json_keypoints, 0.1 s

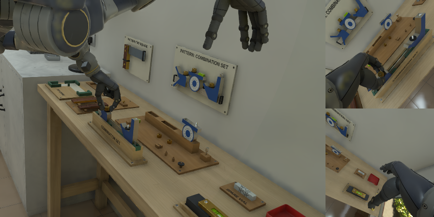R 410 -320 442, 0 0 -100, 100 0 0, 96, tips 15 -12 123, 21 106 124, 4 106 125, -13 107 122, -28 104 102. L 409 222 101, -1 0 -100, -94 33 1, 16, tips 15 -32 124, 24 -62 125, 7 -63 125, -10 -41 59, -21 -40 53. Base. Camera -96 -798 534, 56 75 -34, 82 -56 12
{"right": {"points": [410.4, -319.6, 562.3, 352.1, -319.8, 442.4, 468.1, -319.8, 442.2], "thumb": [15.0, -12.1, 123.1], "index": [21.1, 105.7, 124.2], "middle": [4.0, 106.3, 125.3], "ring": [-12.5, 106.7, 121.6], "little": [-28.1, 104.4, 102.2]}, "left": {"points": [409.6, 222.7, 220.7, 391.6, 228.1, 100.8, 425.7, 216.2, 100.6], "thumb": [15.1, -31.6, 124.1], "index": [24.1, -62.2, 125.1], "middle": [6.6, -63.3, 125.1], "ring": [-10.2, -41.2, 59.4], "little": [-21.5, -39.9, 53.2]}, "base": [0.0, 0.0, 0.000]}

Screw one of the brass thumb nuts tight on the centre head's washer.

{"right": {"points": [410.8, -319.8, 562.0, 352.4, -320.0, 442.2, 468.4, -320.0, 441.8]}, "left": {"points": [410.0, 222.7, 221.0, 391.8, 221.1, 101.1, 427.7, 225.1, 101.0], "thumb": [15.3, -31.5, 124.1], "middle": [6.5, -62.2, 124.9], "ring": [-10.2, -41.3, 59.7], "little": [-21.1, -39.9, 53.2]}}
